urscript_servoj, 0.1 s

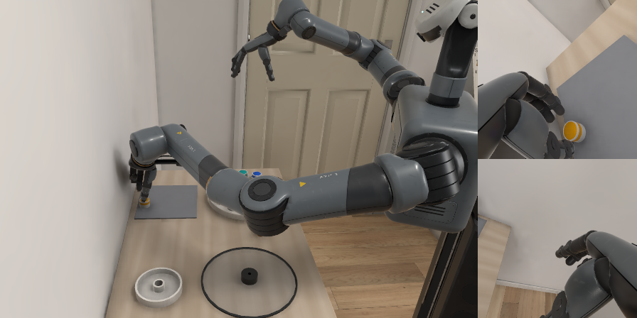R joints 60 88 -29 123 82 -85 51, 546 -265 318, 0 0 -100, 100 0 0, 96, tips 17 -13 122, 29 106 124, 6 107 125, -18 107 121. L joints 66 34 -52 64 74 -57 -25, 749 90 54, 15 10 -98, -52 85 1, 36, tips 17 -21 124, 26 -73 125, 6 -73 124, -13 -40 66. Torso joints 565. Base. Camera 233 921 666, 25 -85 -47, -95 -30 4
servoj([1.0410, 1.5385, -0.5082, 2.1411, 1.4309, -1.4887, 0.8862]) # right
rq_move(0) # right
set_thumb([0.017, -0.013, 0.122]) # right
set_index([0.029, 0.106, 0.124]) # right
set_middle([0.006, 0.107, 0.125]) # right
set_ring([-0.018, 0.107, 0.121]) # right
servoj([1.1474, 0.5887, -0.9154, 1.1242, 1.2943, -0.9894, -0.4450]) # left
rq_move(161) # left
set_thumb([0.017, -0.021, 0.124]) # left
set_index([0.026, -0.073, 0.125]) # left
set_middle([0.006, -0.073, 0.124]) # left
set_ring([-0.013, -0.040, 0.066]) # left
set_torso([0.565])
set_base([0.000, 0.000, 0.0000])

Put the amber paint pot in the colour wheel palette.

servoj([1.1422, 0.5879, -0.9172, 1.1263, 1.2905, -0.9842, -0.4436]) # left
rq_move(160) # left
set_base([0.000, 0.000, -0.0002])
